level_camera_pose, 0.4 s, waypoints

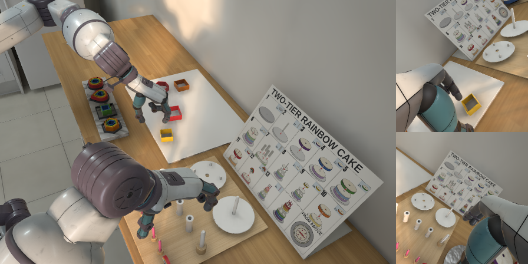R -14 585 351, 0 100 0, 84 0 54, 119, tips 21 -14 152, 30 130 154, 6 130 155. L -111 758 827, 1 100 -1, -100 1 -3, 36, tips 21 -19 154, 21 -97 155, 9 -54 92. Base. Camera 1711, 4 70 71, 100 -6 0
R497646338500600500584500554119t500500500i500500500m500500500 L472690457501600499400501497036t500500500i500500500m500500500 B500500500

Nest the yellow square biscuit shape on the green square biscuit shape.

L483694455502600500402502480037i500499500
